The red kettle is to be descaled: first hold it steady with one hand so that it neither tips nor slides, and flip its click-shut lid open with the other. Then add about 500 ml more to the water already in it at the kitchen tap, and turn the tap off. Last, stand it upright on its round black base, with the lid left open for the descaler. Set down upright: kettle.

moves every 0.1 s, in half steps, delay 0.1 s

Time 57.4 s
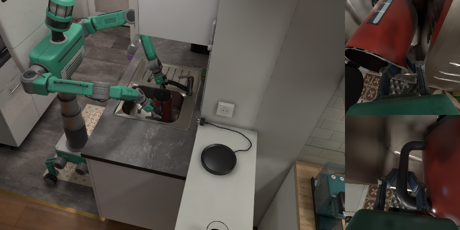C546 R500880610570571490513500599024e417790566 L507870655538586465513532594013e448757713

R498490502 L492492505
R496482502 L492482505e498494504
R490470501 L486464504e494486521
R482458502 L478446502e489474529
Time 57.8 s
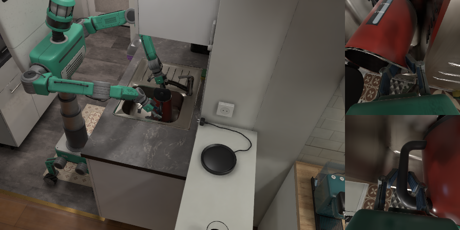C546 R500879610570571490513501599024e417789566 L506869656537586465513532594013e447756713

R464454504 L464440504e487474546
R448458506 L449436508e487482562
R434464507 L435444509
R428466506 L428446508
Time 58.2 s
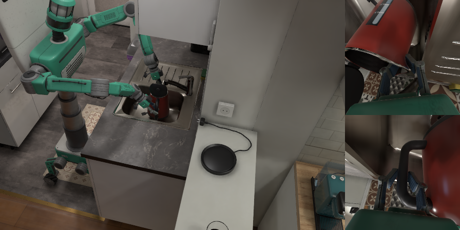C546 R493870612570571491513499599024e417780562 L498860657537587467513531594012e445750721

R432458502 L434440505
R443444498 L448426500
R459424491e487444473 L463406494
R470408487e483438470 L475390489
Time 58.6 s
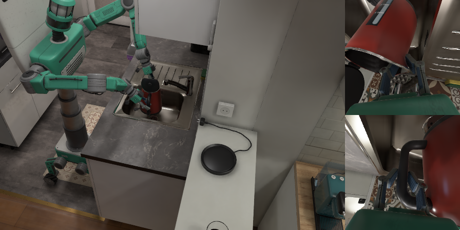C546 R480860612570571491513500599024e415770557 L485850657536587467513531594012e440744731

R478398484e476430468 L482380486
R480396482e473430471 L484378486
R480396480e468432467 L484378482
R475398477e464436464 L481380478
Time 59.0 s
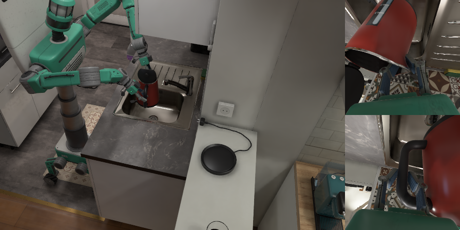C546 R475838609570571491513500599024e410754551 L481828654536587467513531594012e430729731

R468402469e457436459 L477384472
R462404462500504498500e452440453 L470386465490500497500
R457408457 L465390458
R454410453 L463392454489500495500
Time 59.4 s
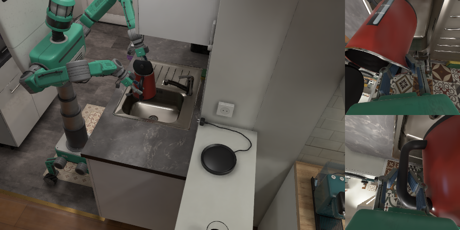C546 R469818602570570490514500599024e400739542 L475807647535587466513531594012e423721734

R452412451500504500500 L461392454
R452412451 L461392454491500495500e479480492
R452410453 L461392454492500497500e483484492
R455412455498504500500 L463394456490502497500
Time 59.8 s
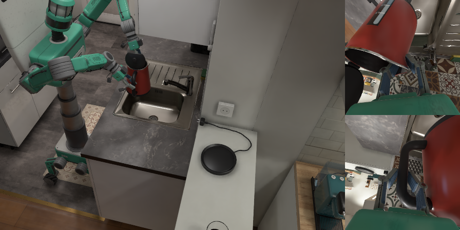C546 R459799591570570489516500599024e386727531 L466788636535587466515530594012e416715731

R457418459e436480451 L466402462
R462428464 L470410467
R473450475500502500500 L477430478
R482466486 L489448489
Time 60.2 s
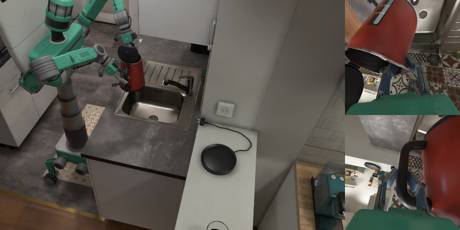C546 R451783582570570487517500598024e372721521 L459772627534587465517531594012e412710726

R492484497 L496466498490498497500
R496494502
hold
hold
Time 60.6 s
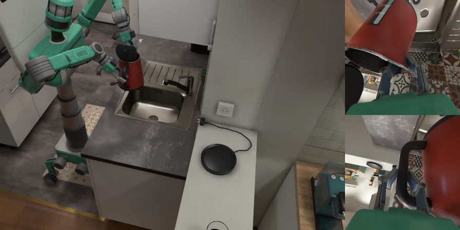C546 R450780581570570487518500598024e368720520 L458770626535587465517531594012e410709725

hold
B500497500
B499490500
B499482501
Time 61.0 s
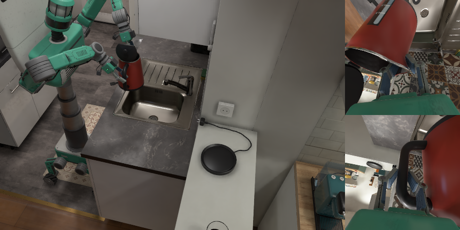C546 R450780581570570487518500598024e368720519 L458770626535587465517531593012e410709725

B499475501
B498468500
B497462500
B497456501
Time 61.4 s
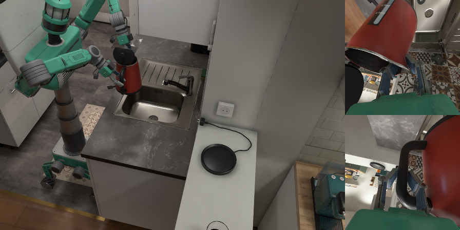C546 R447780570570570487518501598024e365721509 L455770615535587465517531593012e407709714

B497451501
B497446501
B497442501
B496437502
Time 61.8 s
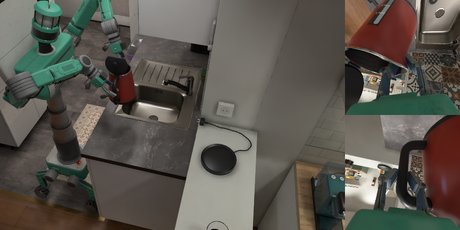C546 R440780548570570487518500598024e358721489 L448770593535587465517531594012e401709694

B496434502
B496431501
B496429501
B495428501
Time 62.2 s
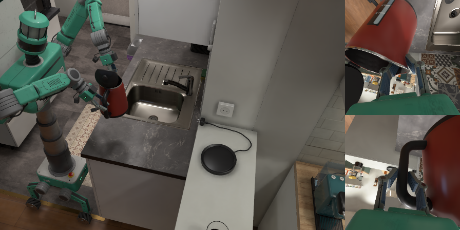C546 R432780521570570488517500599024e351720462 L439770566535587465517531594012e392709667

B495428501
B496429501
B496430502
B496432502
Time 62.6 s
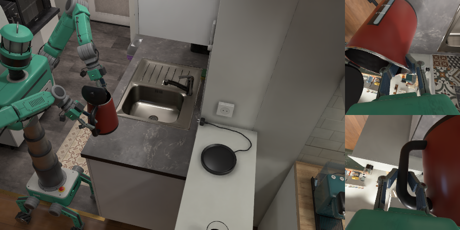C546 R423780490570570488517500599024e342721432 L430770535535587465516531594012e382709637

B496434501
B496438501
B496441501
B497445501
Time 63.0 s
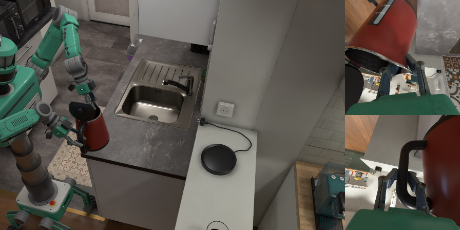C546 R415780464570570488516500599024e334721404 L422770509535587466516531594012e374709610

B497450501
B497457501
B497463500
B498469500
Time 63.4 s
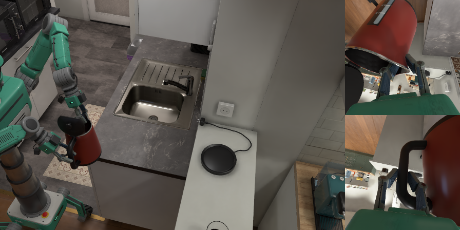C546 R409781444570570489516500599024e328720384 L416770489536587466515531594012e367709590

B499476501
B499482501
B499489500
B500495500
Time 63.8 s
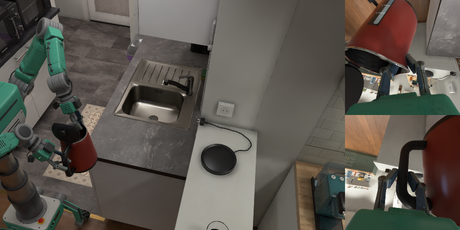C546 R406780435570570489516500599024e326720374 L413770480536587466515531594012e364709580

B503492502
B506482506
B510470511
B514459514
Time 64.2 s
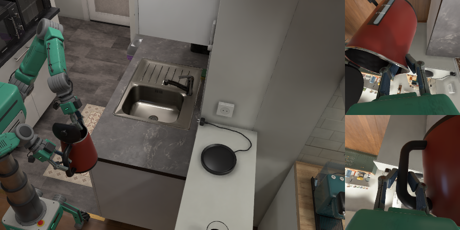C546 R408780435570570489515501599024e327720369 L414770480536587465514532594012e363709575

B517449517
B519443519
B520440521
B521440522
